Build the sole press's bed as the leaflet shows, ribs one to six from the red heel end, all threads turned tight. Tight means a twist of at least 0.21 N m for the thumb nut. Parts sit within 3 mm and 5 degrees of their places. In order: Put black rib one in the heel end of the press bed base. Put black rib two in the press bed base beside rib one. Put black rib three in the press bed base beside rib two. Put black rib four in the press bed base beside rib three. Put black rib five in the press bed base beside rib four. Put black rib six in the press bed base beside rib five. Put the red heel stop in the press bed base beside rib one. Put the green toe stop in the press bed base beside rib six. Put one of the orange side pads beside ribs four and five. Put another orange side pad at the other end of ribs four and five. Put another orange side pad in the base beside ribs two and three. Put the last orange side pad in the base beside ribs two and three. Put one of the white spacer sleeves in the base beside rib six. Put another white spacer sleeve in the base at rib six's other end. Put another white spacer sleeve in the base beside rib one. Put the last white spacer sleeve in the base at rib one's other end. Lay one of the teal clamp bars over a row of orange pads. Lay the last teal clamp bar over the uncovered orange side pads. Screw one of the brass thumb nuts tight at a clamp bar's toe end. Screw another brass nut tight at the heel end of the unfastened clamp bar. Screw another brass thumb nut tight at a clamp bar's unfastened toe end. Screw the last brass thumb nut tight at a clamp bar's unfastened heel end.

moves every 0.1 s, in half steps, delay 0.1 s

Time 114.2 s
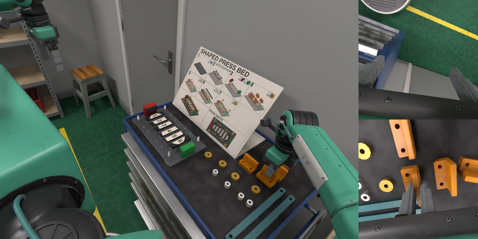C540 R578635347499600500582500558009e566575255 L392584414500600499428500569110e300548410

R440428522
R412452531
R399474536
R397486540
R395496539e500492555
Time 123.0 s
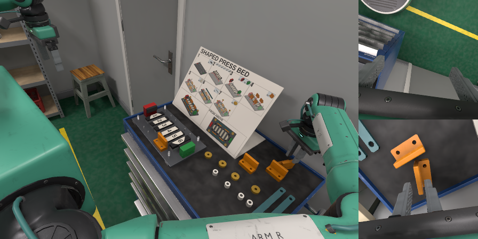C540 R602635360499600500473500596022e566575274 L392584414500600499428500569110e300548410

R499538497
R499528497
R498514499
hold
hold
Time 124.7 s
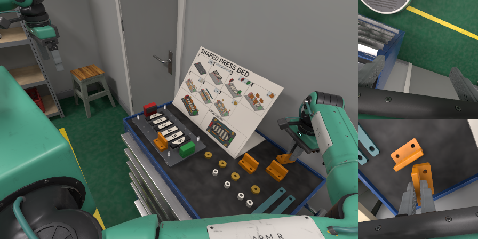C540 R599631360499600500477500597009e566574273 L392584414500600499428500569110e300548410

R397486496500532500500
R394496497500534500500e501492481
R395500500500536500500e500492493
R392500503499536502500e499494504
R392500510499536502500
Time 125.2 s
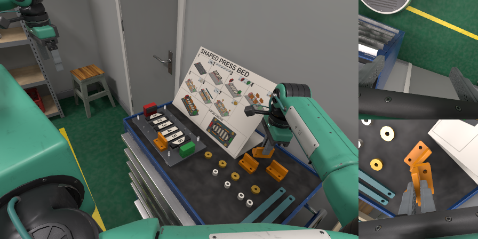C540 R569627360500600500511500599009e566571267 L392584414500600499428500569110e300548410

R394498519500536500500
R398498531500536500500
R400498542500538500500
R408498552500538500500
R414498561502536501500e484492585
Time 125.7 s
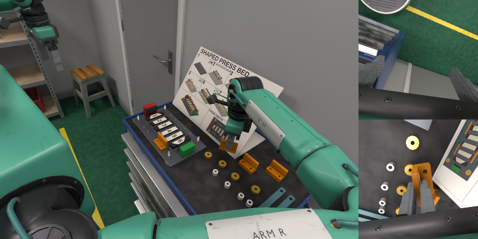C540 R541627368500600499545500589009e565570281 L391584414500600499428500569110e300548410

R417498567502536501500
R422498571500536500500
R424500572500534500500
R426502568502534501500
R435516558503530499500
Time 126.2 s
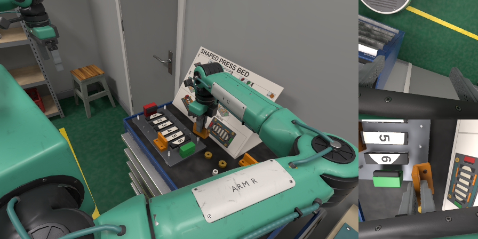C540 R521627386499600499570501571009e559569302 L391584414500600499428500569110e300548410

R451532545501522498500
R473534523500512500500
R491528506
R499514497
hold
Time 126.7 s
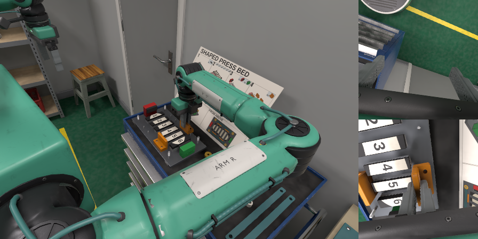C540 R510634397499600499581501558009e553573315 L391584414500600499428501569110e300548410

R501498496
hold
hold
hold
hold
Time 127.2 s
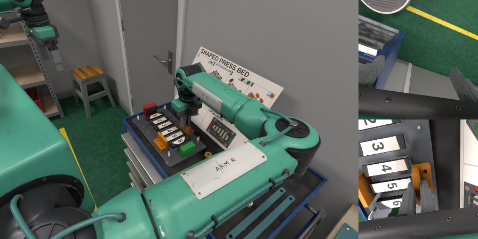C540 R510635397499600499581501558009e553573315 L391584414500600499428501569110e300548410

R501498496
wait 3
R502502497503500499500
R502506497504500501500
R502510497
R501510498
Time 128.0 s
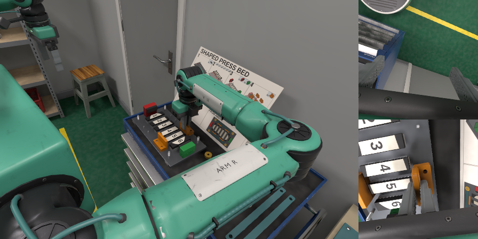C540 R510636396499600501581500558009e554574314 L391584414500600499428501569110e300548410

R499508497
R499508497
R501508496
R501508496
hold
